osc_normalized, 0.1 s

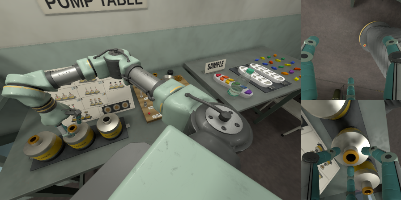R 501 -16 114, -2 -2 -100, -14 99 -1, 54, tips 0 -35 146, 30 18 146, -30 17 146. L 301 384 188, 0 0 -100, 33 -95 0, 142, tips 0 82 147, 71 -41 147, -71 -41 147. Base. Head -50 48. Camera 76 -58 567, 43 -52 -74, -77 -64 0

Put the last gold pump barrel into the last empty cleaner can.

[-0.014, -0.048, 0.053, 0.000, 0.000, 0.000, 0.24, 0.000, 0.000, 0.000, 0.000, 0.000, 0.000, 0.000, 0.000, 0.000, 0.000, 0.000, 0.000, 0.000, 0.000, 0.000, -1.00, 0.000, 0.000, 0.000, 0.000, 0.000, 0.000, 0.000, 0.000, 0.000, 0.000, 0.000, 0.000, 0.000, 0.000]
